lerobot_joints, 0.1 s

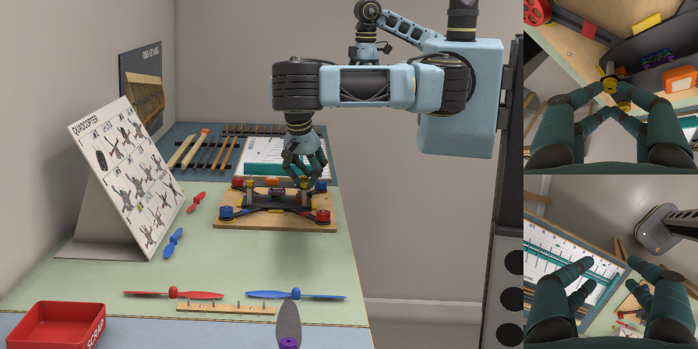R joints 116 98 -90 121 -80 114 70, 326 -424 254, 0 0 -100, -70 71 0, 42, tips 19 -29 131, 19 29 131, -19 29 131, -19 -29 131. L joints 92 34 -102 114 -84 60 65, 379 1 88, -8 -35 -93, 98 -20 -1, 14, tips 19 14 130, 19 -16 131, -19 -5 127, -19 5 127. Torso joints 724. Base. Camera 9 1534 509, 29 -92 -26, -95 -31 2
{"right_j1.pos": 116.0, "right_j2.pos": 98.3, "right_j3.pos": -89.8, "right_j4.pos": 120.6, "right_j5.pos": -79.6, "right_j6.pos": 113.9, "right_j7.pos": 69.9, "right_grip.pos": 38, "right_thumb_x.pos": 18.6, "right_thumb_y.pos": -29.2, "right_thumb_z.pos": 130.6, "right_index_x.pos": 18.6, "right_index_y.pos": 29.0, "right_index_z.pos": 131.4, "right_middle_x.pos": -18.6, "right_middle_y.pos": 29.0, "right_middle_z.pos": 131.4, "right_ring_x.pos": -18.6, "right_ring_y.pos": -28.9, "right_ring_z.pos": 131.4, "left_j1.pos": 91.7, "left_j2.pos": 34.3, "left_j3.pos": -102.1, "left_j4.pos": 114.0, "left_j5.pos": -84.3, "left_j6.pos": 60.2, "left_j7.pos": 65.3, "left_grip.pos": 13, "left_thumb_x.pos": 19.1, "left_thumb_y.pos": 14.2, "left_thumb_z.pos": 129.8, "left_index_x.pos": 18.6, "left_index_y.pos": -16.1, "left_index_z.pos": 130.7, "left_middle_x.pos": -18.6, "left_middle_y.pos": -4.7, "left_middle_z.pos": 127.2, "left_ring_x.pos": -18.6, "left_ring_y.pos": 4.7, "left_ring_z.pos": 127.2, "t1.pos": 723.5, "forward.pos": 0.0, "left.pos": 0.0, "turn_left.pos": 0.0}

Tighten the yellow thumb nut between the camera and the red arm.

{"right_j1.pos": 116.0, "right_j2.pos": 98.3, "right_j3.pos": -89.8, "right_j4.pos": 120.7, "right_j5.pos": -79.6, "right_j6.pos": 113.9, "right_j7.pos": 70.0, "right_grip.pos": 38, "right_thumb_x.pos": 18.6, "right_thumb_y.pos": -29.9, "right_thumb_z.pos": 131.2, "right_index_x.pos": 18.6, "right_index_y.pos": 29.3, "right_index_z.pos": 131.4, "right_middle_x.pos": -18.6, "right_middle_y.pos": 29.3, "right_middle_z.pos": 131.4, "right_ring_x.pos": -18.6, "right_ring_y.pos": -29.3, "right_ring_z.pos": 131.4, "left_j1.pos": 89.9, "left_j2.pos": 31.8, "left_j3.pos": -99.9, "left_j4.pos": 108.8, "left_j5.pos": -77.4, "left_j6.pos": 66.4, "left_j7.pos": 40.7, "left_grip.pos": 0, "left_thumb_x.pos": 18.4, "left_thumb_y.pos": -13.6, "left_thumb_z.pos": 114.0, "left_index_x.pos": 18.6, "left_index_y.pos": 24.8, "left_index_z.pos": 101.8, "left_middle_x.pos": -18.6, "left_middle_y.pos": 26.1, "left_middle_z.pos": 103.2, "left_ring_x.pos": -18.6, "left_ring_y.pos": -26.1, "left_ring_z.pos": 103.2, "t1.pos": 723.6, "forward.pos": -0.1, "left.pos": 0.0, "turn_left.pos": 0.0}
